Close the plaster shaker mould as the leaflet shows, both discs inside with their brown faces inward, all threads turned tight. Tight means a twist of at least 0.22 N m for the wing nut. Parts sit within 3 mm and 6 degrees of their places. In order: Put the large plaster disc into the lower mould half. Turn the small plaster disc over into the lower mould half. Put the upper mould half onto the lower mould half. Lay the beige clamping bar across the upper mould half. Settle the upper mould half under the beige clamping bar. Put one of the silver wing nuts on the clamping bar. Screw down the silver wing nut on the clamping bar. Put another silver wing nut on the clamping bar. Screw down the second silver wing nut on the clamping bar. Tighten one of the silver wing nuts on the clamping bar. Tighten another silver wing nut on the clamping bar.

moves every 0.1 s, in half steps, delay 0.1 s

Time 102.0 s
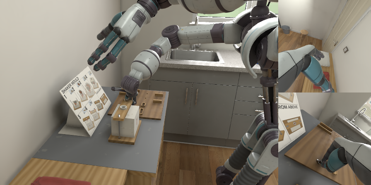C524 R490688603500600500519500598000t520549652i525565655m509554587e554581648 L471546431425563520501471596119t521514652i530370654m506370654e596498372

R500496500m500500496
R500476500
R500452500m500500496
R500424500e503452514
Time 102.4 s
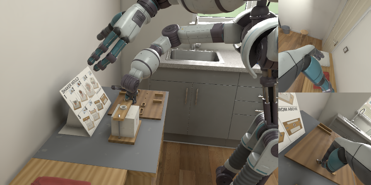C524 R489684603500600500519500598000t520549652i525565655m509554582e554580649 L470546431425563520501471596119t521514652i530370654m506370654e596498372

R502402500
R500384496t507535483m500502499
R499382488e501434508
R493390461502506498500e476406474
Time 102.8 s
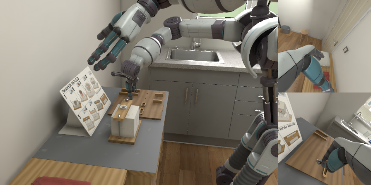C524 R490662602500600500519500598000t520549652i525565655m509555579e556568653 L471546431425563520501471596119t521514652i530370654m506370654e596498372

R489406433502510496500e451380434
R488436403502514494500e437404405
R483464384504518496500e433436384
R484484376504520496500e435468377
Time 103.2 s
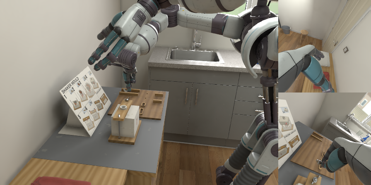C524 R488645587501600502527498596000t520549652i525565655m509556579e547547642 L471546431425563520500471596119t521514652i530370654m506370654e596498373

R484488376504520496500e444472369
R486490376504520496500e452486372
R485490378504520498500e459508380
R485494378504518498500e465526387
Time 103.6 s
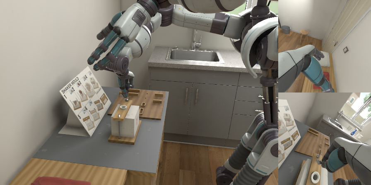C524 R484642560504600506541493591000t520549652i525565655m509556579e535541614 L471546431425563520500471596119t521514652i530370654m506370654e596498373

R483492378504518498500e473526388
R487498387502518498500e478546400
R489506405502516498500e486572425
R493514439502510500500e491570455
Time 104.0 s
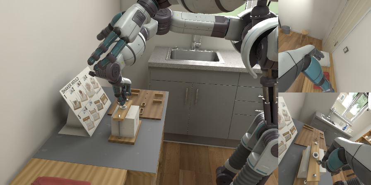C524 R481641535506599508554490584000t520549652i525565655m509556579e528548590 L471546430425563520500471596119t521514652i530370654m506370654e596498373

R496520474e498548480
R498516494t508535483e500526496
R500506500e500512500
R502506502500500500500
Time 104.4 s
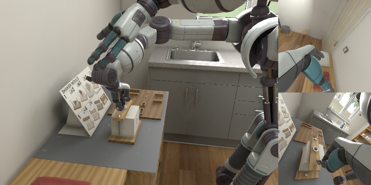C524 R481644528506599509556489582000t520549652i525565655m509556579e527559583 L471545431425563520501471596119t521514652i530370654m506370654e596498372

hold
hold
hold
hold
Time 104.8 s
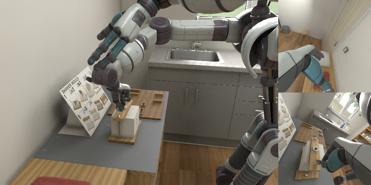C524 R481645529506599509556489582000t521549652i525565655m509556579e527560584 L471546430425563520501471596119t521514652i530370654m506370654e596498372

hold
hold
hold
R500504500
R500508500
